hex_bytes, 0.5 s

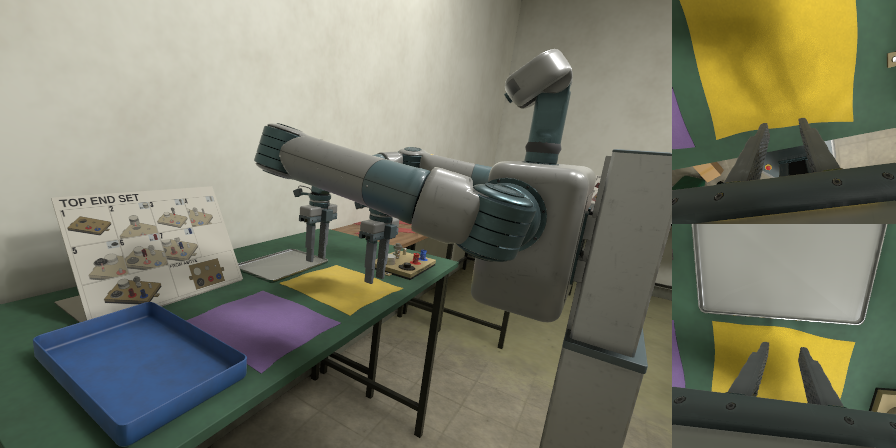R -35 381 1170, 0 100 0, 64 0 77, 46. L 140 382 1025, 0 100 0, 64 0 77, 46. Base. Camera 448, 2 23 97, 100 -8 0

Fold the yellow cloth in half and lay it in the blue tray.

8258048B17FE7F782AA4080E7E58AE8007F881EA3C800800800
